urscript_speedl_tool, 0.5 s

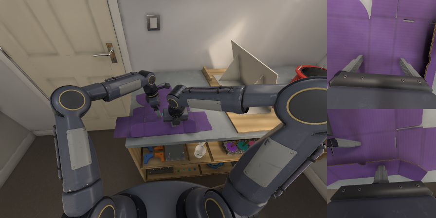R 52 521 367, -1 99 14, 100 0 8, 0. L -28 544 499, 24 97 3, 9 0 -100, 108. Base. Head -4 48. Camera 561, 0 74 67, 100 0 0

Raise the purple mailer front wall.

speedl(in_tool([-0.002, 0.001, -0.015, 0.01, 0.03, 0.00]), a=5) # right
rq_move(254) # right
speedl(in_tool([0.000, -0.002, 0.001, 0.00, 0.00, 0.00]), a=5) # left
rq_move(1) # left
set_base([0.001, 0.000, 0.002])
set_head([0.00, 0.00])
